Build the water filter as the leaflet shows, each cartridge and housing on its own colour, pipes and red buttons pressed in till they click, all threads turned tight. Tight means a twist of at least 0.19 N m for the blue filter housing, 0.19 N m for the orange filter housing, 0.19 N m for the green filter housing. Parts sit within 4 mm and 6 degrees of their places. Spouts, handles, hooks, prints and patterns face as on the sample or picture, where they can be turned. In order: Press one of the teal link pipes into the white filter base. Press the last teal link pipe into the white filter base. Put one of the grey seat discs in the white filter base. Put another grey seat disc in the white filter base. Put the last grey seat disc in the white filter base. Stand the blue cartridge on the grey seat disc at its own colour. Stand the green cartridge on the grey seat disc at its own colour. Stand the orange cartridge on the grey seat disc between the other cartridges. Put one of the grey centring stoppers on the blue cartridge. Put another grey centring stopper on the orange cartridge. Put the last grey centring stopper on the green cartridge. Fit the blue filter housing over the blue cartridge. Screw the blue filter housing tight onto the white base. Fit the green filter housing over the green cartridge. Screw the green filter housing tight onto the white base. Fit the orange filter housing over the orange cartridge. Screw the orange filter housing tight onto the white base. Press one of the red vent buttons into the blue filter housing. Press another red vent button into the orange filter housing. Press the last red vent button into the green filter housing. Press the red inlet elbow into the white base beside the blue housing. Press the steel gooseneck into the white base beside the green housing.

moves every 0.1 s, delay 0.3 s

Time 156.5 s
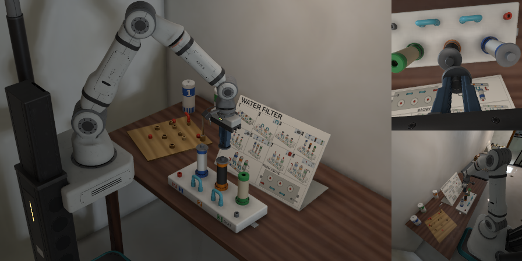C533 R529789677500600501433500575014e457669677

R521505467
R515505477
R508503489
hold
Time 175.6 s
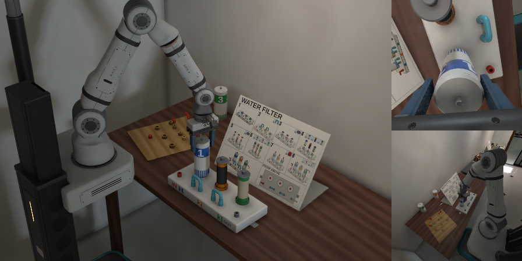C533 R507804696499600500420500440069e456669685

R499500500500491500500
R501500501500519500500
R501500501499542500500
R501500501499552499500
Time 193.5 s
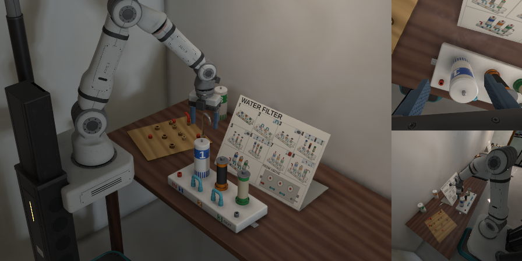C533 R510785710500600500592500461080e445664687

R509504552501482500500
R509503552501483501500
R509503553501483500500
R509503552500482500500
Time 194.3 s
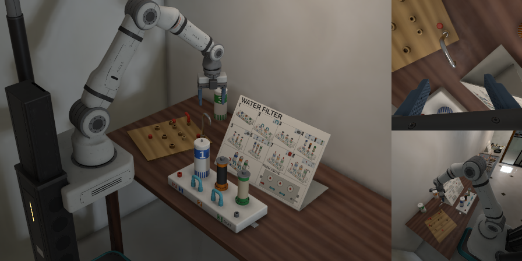C533 R518788756500600499599500514080e457676711

R509504552501482500500
R509504552500483500500
R509504553500483500500
R509505552501482500500
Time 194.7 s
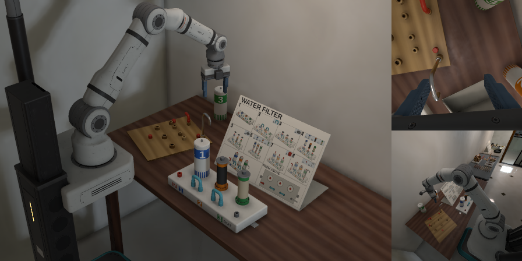C533 R522790779500600499592501540080e462687724

R509507550501483500500
R509509547501485500500
R507510536501488500500
R505509524501492499500
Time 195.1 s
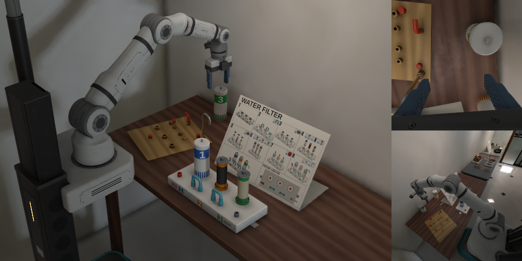C533 R525792801499600499578501563080e466703737

R502504512501496499500
R500501504
hold
hold
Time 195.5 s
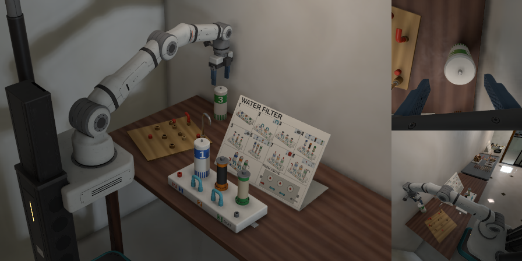C533 R528796817500600499565501576080e469723747

hold
R501504499500504500500
R501509499500507500500
R501512498500508500500
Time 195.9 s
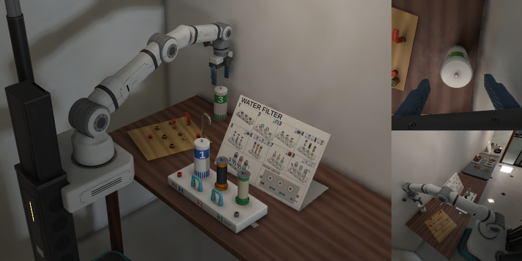C533 R528796818500600500564500577080e469725748

R501511498500508500500
R501515499500506500500
R500520500
R500523500
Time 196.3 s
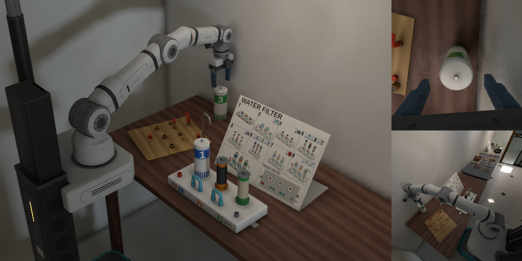C533 R529800818500600500570500571080e470726748

R500522499
R500519499
R499517500500500500460
R500511500500500500460
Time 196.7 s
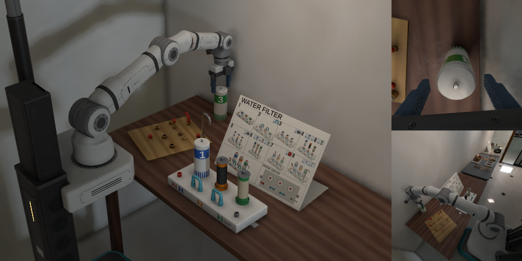C533 R529808818500600500574501567080e471729748

R500504500500500500460
R500501500501500500460
R499500500500500500460
R500500500500500500460
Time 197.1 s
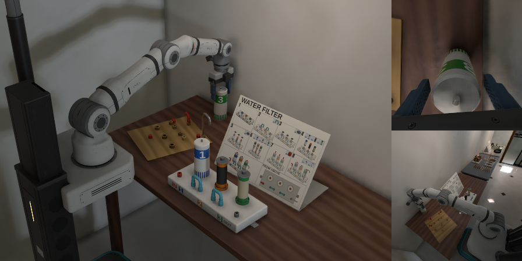C533 R529815818500600499574501567075e471733749

R500500500500499500490
R500500499500500500490
R500500500500500500490
hold
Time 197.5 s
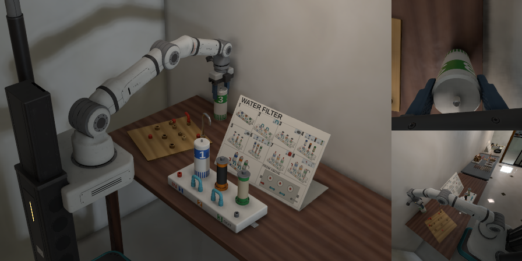C533 R529815818500600500574500567059e471732749

hold
R500490500
R500478500
R500463499
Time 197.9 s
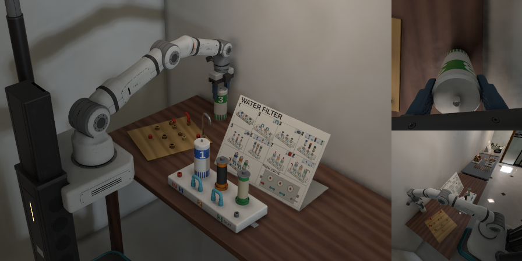C533 R529815818500600500574500568059e471733749

R500453499
R500447500
R499446500
R500445500
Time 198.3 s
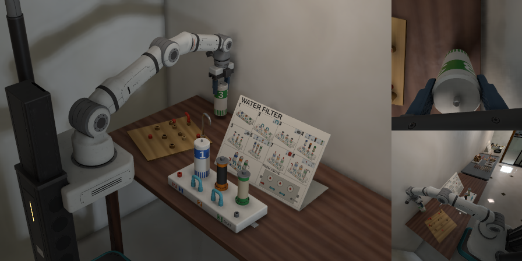C533 R529807817500600500574500568059e470728748

R500446499
R501449496500499500500
R501454490500497500500
R502463476500494500500
